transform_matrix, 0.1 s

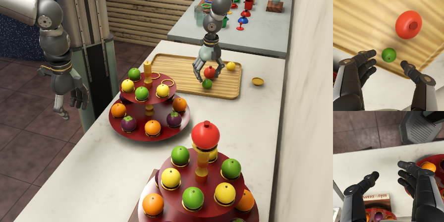R 418 -283 985, -1 0 -100, -54 84 0, 44, tips 0 -31 145, 23 29 146, 0 30 146, -23 29 146. L 387 319 874, 1 0 -100, 41 91 0, 57, tips 0 38 145, 23 -36 146, 0 -36 147, -23 -37 147. Base. Camera 1198 -473 1585, -63 45 -63, 58 82 0
right matrix: -0.840 -0.543 -0.005 0.418 -0.543 0.840 0.001 -0.283 0.004 0.004 -1.000 0.985; gripper: 0.044; thumb: 0.000 -0.031 0.145; index: 0.023 0.029 0.146; middle: 0.000 0.030 0.146; ring: -0.023 0.029 0.146
left matrix: -0.910 0.414 0.006 0.387 0.414 0.910 -0.003 0.319 -0.007 0.000 -1.000 0.874; gripper: 0.057; thumb: 0.000 0.038 0.145; index: 0.023 -0.036 0.146; middle: 0.000 -0.036 0.147; ring: -0.023 -0.037 0.147
base: 0.000 0.000 0.000

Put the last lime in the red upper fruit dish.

right matrix: -0.840 -0.543 -0.006 0.419 -0.543 0.840 0.001 -0.284 0.004 0.004 -1.000 0.985; middle: 0.000 0.031 0.146
left matrix: -0.910 0.414 0.007 0.386 0.414 0.910 -0.002 0.323 -0.008 0.001 -1.000 0.872
